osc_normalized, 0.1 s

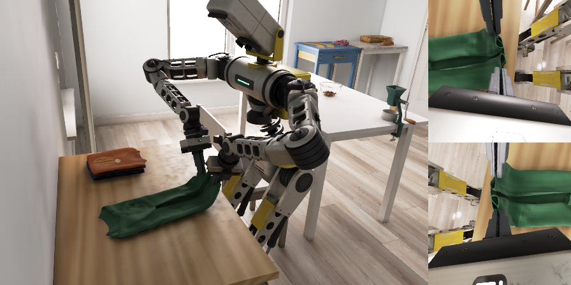R 267 -6 78, -1 50 -87, 96 25 14, 4. L 257 90 78, 1 -50 -87, -97 22 -14, 4. Base. Camera 793 1041 710, -44 -80 -41, -88 47 3

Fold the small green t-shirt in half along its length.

[0.034, 0.005, 0.038, 0.004, 0.008, -0.025, 0.97, 0.033, 0.000, 0.043, -0.002, 0.025, 0.021, 0.97, 0.000, 0.000, 0.000]
